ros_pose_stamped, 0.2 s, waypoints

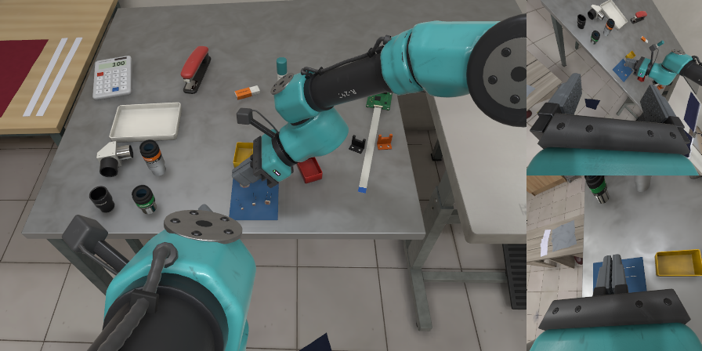R 741 78 61, 26 77 -58, 90 -41 -14, 1. L 498 237 315, 81 -10 -57, 10 -95 31, 94. Camera 251 211 735, 56 -20 -80, -43 -90 -8
right_pose: {position: {x: 0.7411, y: 0.0782, z: 0.0610}, orientation: {x: -0.766, y: -0.452, z: -0.347, w: 0.298}}
right_gripper: {position: 0.0010}
left_pose: {position: {x: 0.4981, y: 0.2365, z: 0.3148}, orientation: {x: 0.879, y: 0.115, z: 0.448, w: 0.116}}
left_gripper: {position: 0.0940}

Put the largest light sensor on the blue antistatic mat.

right_pose: {position: {x: 0.7413, y: 0.0823, z: 0.0448}, orientation: {x: -0.767, y: -0.450, z: -0.347, w: 0.297}}
right_gripper: {position: 0.0004}
left_pose: {position: {x: 0.4980, y: 0.2368, z: 0.3148}, orientation: {x: 0.879, y: 0.115, z: 0.448, w: 0.116}}
